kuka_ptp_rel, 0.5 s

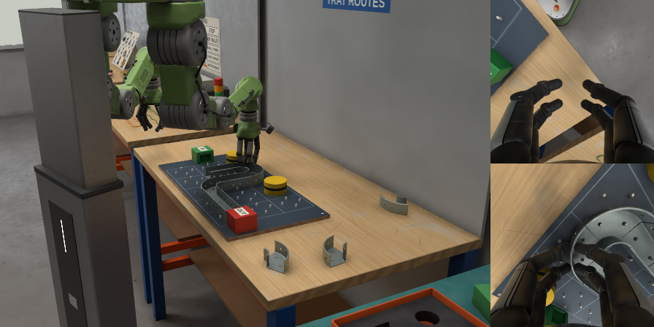R joints -27 7 54 37 137 124 -43, 513 26 869, -3 -1 -100, -89 -46 3, 4, tips 19 -9 145, 18 11 146, -18 10 146, -18 -10 146. L joints 35 -24 75 64 115 153 20, 391 417 945, 0 0 -100, -50 87 0, 30, tips 18 23 146, 18 -23 147, -18 -23 147, -18 23 147. Torso joints 746. Base. Camera -660 -1224 1475, 64 69 -34, 73 -68 -2

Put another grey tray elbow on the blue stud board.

R: PTP_REL {A1 5.45, A2 -5.06, A3 9.22, A4 0.79, A5 -5.07, A6 7.88, A7 -7.60}
R: GRIP(24.2)
R: SET_thumb({thumb_x 0.0, thumb_y -7.6, thumb_z 0.4})
R: SET_index({index_x 0.0, index_y 7.4, index_z 0.4})
R: SET_middle({middle_x 0.0, middle_y 6.8, middle_z 0.4})
R: SET_ring({ring_x 0.0, ring_y -7.9, ring_z 0.0})
L: PTP_REL {A1 -0.10, A2 -0.02, A3 0.05, A4 -0.01, A5 -0.07, A6 0.04, A7 0.04}
L: GRIP(30.0)
